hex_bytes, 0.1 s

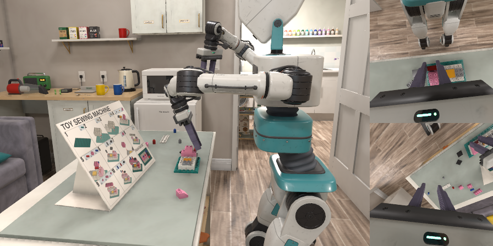R 100 162 1479, -13 98 15, -78 0 -63, 41. L 49 399 1215, 39 92 -4, -11 0 -99, 31. Base. Camera 1303, 0 24 97, 100 2 0

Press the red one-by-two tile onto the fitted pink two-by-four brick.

800800800800800800AEA7DF8057F9800800800FFD800800800
